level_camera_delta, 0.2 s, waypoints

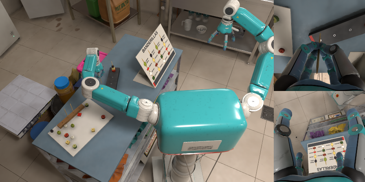R 457 878 1063, 0 100 0, -100 0 -3, 126, tips 0 -73 123, 72 0 123, 0 72 123, -72 0 123. L -319 1143 1057, 1 100 1, -31 0 95, 0, tips 0 5 124, 7 0 124, 0 -8 125, -8 0 123. Base. Camera 1313, -4 78 62, 100 5 0

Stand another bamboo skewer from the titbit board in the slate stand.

R500500500 L527500545500497500499t500497498i496500498m500505498r502500499 B500500500
